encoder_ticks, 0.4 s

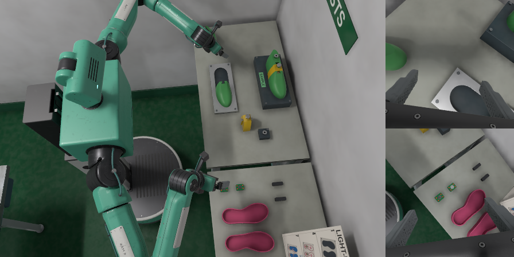R joints 51 71 -32 143 -103 88 2, 441 -275 1097, 49 19 -85, 79 -50 34, 110. L joints 80 72 -93 118 -131 74 81, 575 425 949, 48 25 -84, 46 -89 -1, 101. Torso joints 650. Base. Camera 391 -539 2203, 0 40 -92, 99 -11 -5
2626,2859,1685,3680,877,3053,2067,110,2962,2871,995,3395,553,2889,2972,101,650,0,0,2048

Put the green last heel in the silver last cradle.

2626,2860,1685,3680,877,3053,2067,110,2957,2854,1016,3360,566,2996,3117,101,650,0,0,2048
